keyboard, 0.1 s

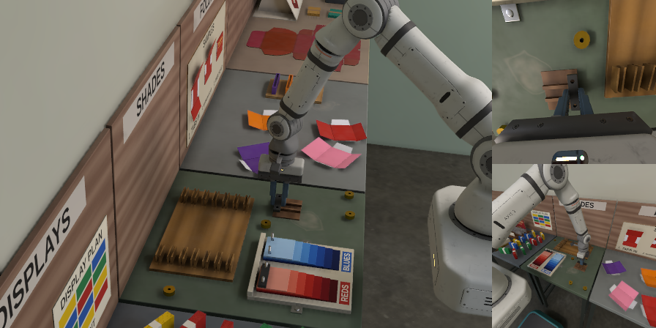R 138 1043 1585, 0 100 0, -99 0 15, 17. Base. Camera 1067, 3 51 86, 100 -5 0

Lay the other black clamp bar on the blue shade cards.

> r2 s1 x17
